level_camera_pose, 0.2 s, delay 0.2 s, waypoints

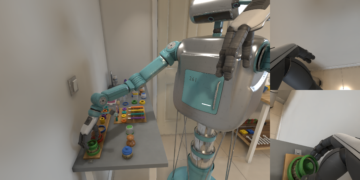R -250 499 562, -1 100 2, -56 1 -83, 48, tips 15 13 125, 24 76 125, 7 76 125. L 220 78 305, 0 100 0, 82 0 57, 96, tips 15 12 123, 21 -106 124, 4 -106 125. Base. Camera 570, -2 37 93, 100 5 0
R438625391499600502444501417048t500500500i500500500m500500500 L555520326500600500582500557096t500500500i500500500m500500500 B500500500

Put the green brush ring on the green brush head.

R437628391498600502444501417034t500504500i500498500m499498499 B500501501
